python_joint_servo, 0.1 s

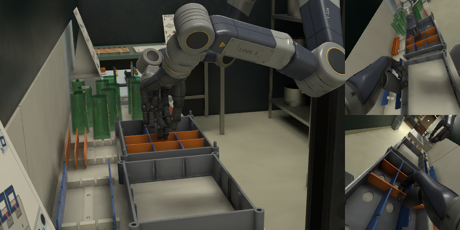R joints 27 26 -57 71 62 -69 -73, 437 -6 53, 1 10 -99, 1 99 10, 15, tips 15 32 125, 23 62 125, 6 62 125, -10 40 65, -22 39 59. L joints 65 44 -51 79 70 -96 -70, 466 335 192, 0 0 -100, -42 91 0, 15, tips 15 -32 124, 24 -62 125, 6 -61 125, -10 -40 66, -22 -39 60. Torso joints 723. Base. Camera 609 1262 475, -15 -95 -27, -99 17 -3
right.servo_j([0.469, 0.451, -0.996, 1.247, 1.084, -1.208, -1.268])
right.gripper.move(0.015)
right.move_thumb(0.015, 0.032, 0.125)
right.move_index(0.023, 0.062, 0.125)
right.move_middle(0.006, 0.062, 0.125)
right.move_ring(-0.010, 0.040, 0.065)
right.move_little(-0.022, 0.039, 0.059)
left.servo_j([1.128, 0.763, -0.890, 1.379, 1.224, -1.671, -1.214])
left.gripper.move(0.015)
left.move_thumb(0.015, -0.032, 0.124)
left.move_index(0.024, -0.062, 0.125)
left.move_middle(0.006, -0.061, 0.125)
left.move_ring(-0.010, -0.040, 0.066)
left.move_little(-0.022, -0.039, 0.060)
torso.move(0.723)
base.move(0.000, 0.000, 0.000)

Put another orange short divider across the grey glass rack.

right.servo_j([0.485, 0.455, -0.986, 1.315, 1.070, -1.243, -1.208])
right.move_index(0.023, 0.061, 0.126)
right.move_middle(0.006, 0.061, 0.125)
right.move_ring(-0.010, 0.041, 0.066)
right.move_little(-0.021, 0.039, 0.059)
left.move_middle(0.006, -0.062, 0.125)
left.move_ring(-0.010, -0.040, 0.065)
left.move_little(-0.021, -0.039, 0.059)
